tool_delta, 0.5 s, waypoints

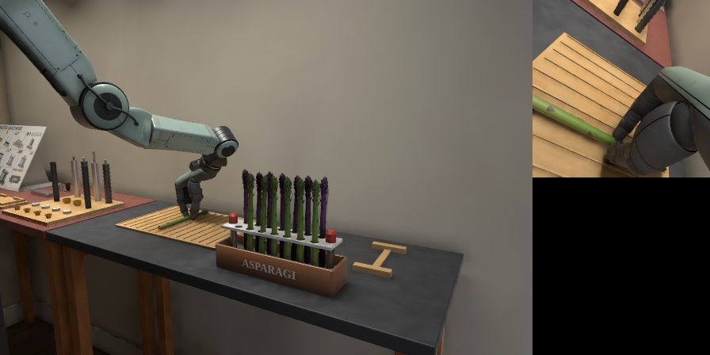R -235 327 1140, -3 100 2, -78 -3 63, 0, tips 19 45 149, 21 70 150, 8 52 81, -14 50 72. Base. Camera 354, 0 18 98, 100 0 0

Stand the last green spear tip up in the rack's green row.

R501501486500500500501t501506498i501493498m500501497r500501497 B500500500
